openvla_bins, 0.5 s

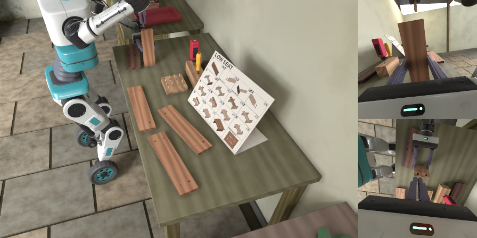R -196 -535 1554, 0 71 70, 96 -21 21, 6. L -182 -422 1689, 30 66 -69, -95 21 -21, 68. Base. Camera 998, 0 -71 -70

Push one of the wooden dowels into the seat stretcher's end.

127 136 145 128 128 128 0 128 128 128 128 128 128 108 128 128 128
